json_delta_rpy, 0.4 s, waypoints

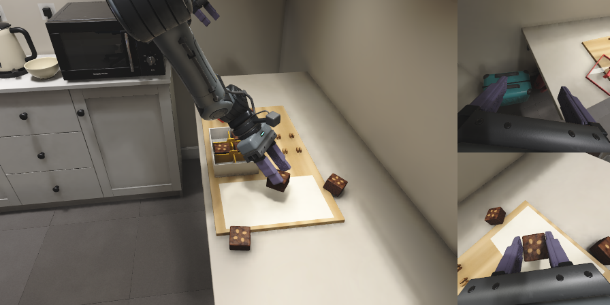R 291 -532 108, 39 -55 -74, -82 -58 0, 43. L 523 385 221, 49 -54 -68, -74 -67 0, 94. Base. Camera -89 -1013 626, 36 71 -61, 89 -45 0

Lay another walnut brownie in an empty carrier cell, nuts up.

{"right": {"position": {"x": -13.8, "y": 163.8, "z": 3.7}, "rotation": {"roll": -0.2, "pitch": 0.2, "yaw": 20.1}}, "left": {"position": {"x": 0.0, "y": 0.9, "z": 0.0}}}
